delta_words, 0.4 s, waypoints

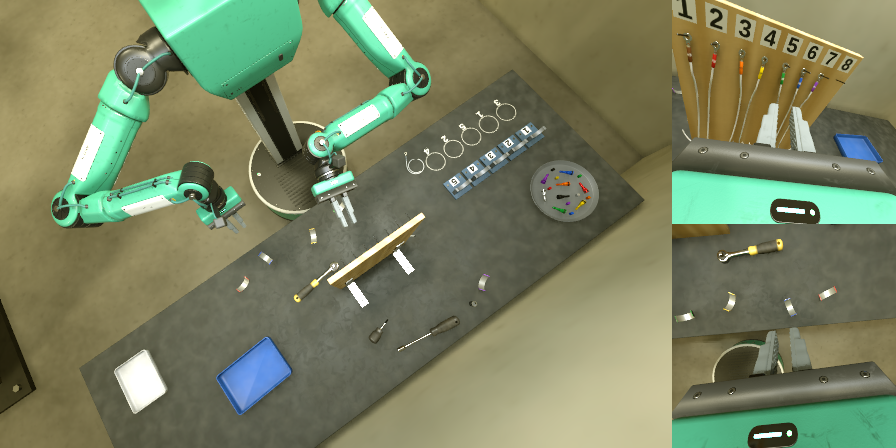R -348 888 202, 15 94 -31, -77 -9 -63, 16. L -30 840 200, 38 24 -89, -89 -17 -42, 16. Base. Camera 1183, -7 97 22, 100 8 0

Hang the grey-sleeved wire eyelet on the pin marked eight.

R right 0 tipright 1 L right 80 down 50 away 60 tipaway 3 ccw 12 tipleft 37 B500500500
